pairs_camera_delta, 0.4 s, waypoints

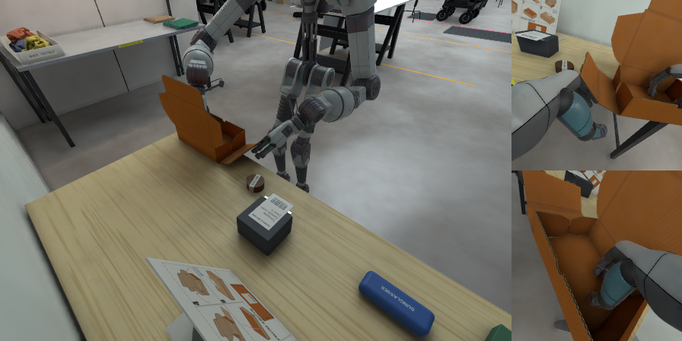R -228 -160 1108, 1 73 68, -7 68 -73, 45, tips 21 26 153, 30 91 155, 6 91 155. L 18 -101 1047, -63 34 70, 41 -62 67, 55, tips 22 -20 153, 30 -95 155, 5 -96 154. Base. Camera 643, -2 -74 -67

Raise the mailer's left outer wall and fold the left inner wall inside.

R: position x=+1 y=+8 z=+9 rotation rx=+1.8 ry=-0.1 rz=+0.2 grip=+5 thumb thumb_x=+0 thumb_y=+0 thumb_z=+0 index index_x=+1 index_y=+10 index_z=+1 middle middle_x=+0 middle_y=+0 middle_z=+0 | L: position x=-9 y=-21 z=-18 rotation rx=-6.0 ry=+16.2 rz=+2.1 grip=-24 thumb thumb_x=+0 thumb_y=-10 thumb_z=-2 index index_x=+0 index_y=+7 index_z=-1 middle middle_x=+0 middle_y=+4 middle_z=+0 | base forward=+0 left=+0 turn_left=+0.0
